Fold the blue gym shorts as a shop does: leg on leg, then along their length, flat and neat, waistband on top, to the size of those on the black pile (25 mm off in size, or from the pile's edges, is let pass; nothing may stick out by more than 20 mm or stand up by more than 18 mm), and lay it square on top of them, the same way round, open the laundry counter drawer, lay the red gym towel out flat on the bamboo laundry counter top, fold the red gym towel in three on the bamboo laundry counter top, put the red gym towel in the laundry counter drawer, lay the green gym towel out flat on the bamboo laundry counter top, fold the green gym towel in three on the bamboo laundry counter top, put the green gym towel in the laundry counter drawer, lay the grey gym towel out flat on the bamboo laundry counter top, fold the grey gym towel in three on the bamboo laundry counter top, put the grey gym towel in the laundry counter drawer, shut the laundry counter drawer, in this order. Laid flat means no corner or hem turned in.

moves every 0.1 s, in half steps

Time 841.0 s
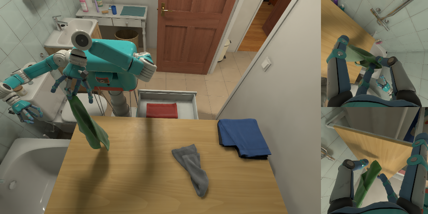C555 R326704366560570462562488577041t500473623i596500609m500527623r406500610e269699446 L416624349475572435495432427001t500513624i575500622m500498624r425500622e485629396

hold
hold
hold
hold
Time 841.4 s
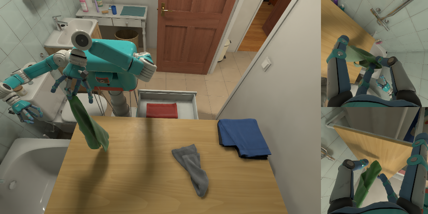C555 R326704366560570462562488577041t500473623i596500609m500527623r406500610e269699446 L416624349475572435495432427001t500513624i575500622m500498624r425500622e485629396

L510496504502494504500
L522496503504490508500
L530498503506488510500
L532498503506486510500
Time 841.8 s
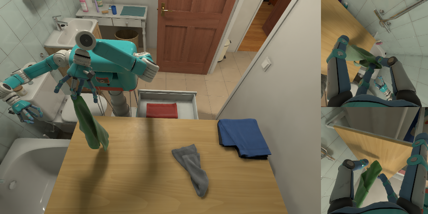C555 R326704366560570462562488577041t500473623i596500609m500527623r406500610e269699446 L421624349476573436504435424001t500513624i575500622m500498624r425500622e488630396

L530498503506486510500
L530498503506486512500
L532498503506484512500e530496509
L532498503506484512500
